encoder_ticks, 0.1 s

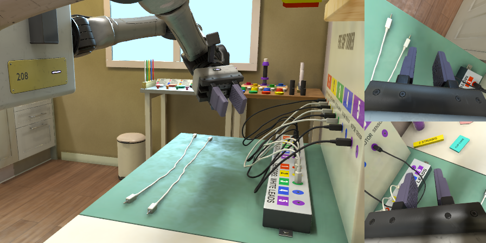R joints 110 -4 -122 91 73 -106 -33, 549 -25 204, 53 -70 -48, -82 -56 -8, 30. L joints 108 57 -124 117 73 -98 -12, 453 393 137, 0 56 -83, 94 27 19, 30. Torso joints 383. Base. Camera 634 -706 323, -26 94 -22, 96 27 1
3295,2001,659,3086,2880,837,1678,30,3282,2696,637,3379,2875,930,1915,30,383,0,0,2048

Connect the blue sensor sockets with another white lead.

3309,1989,607,3143,3001,826,1814,30,3269,2686,594,3426,2830,883,1927,30,382,0,0,2048
